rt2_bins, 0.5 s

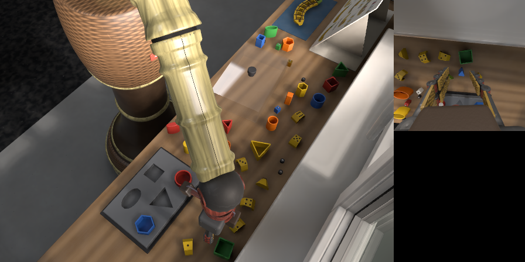R 723 -240 858, -1 1 -100, 30 -95 -1, 56. Base. Camera 859 -409 1684, -39 34 -85, 68 74 -2

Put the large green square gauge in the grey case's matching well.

0 158 121 106 128 127 145 146 128 128 128
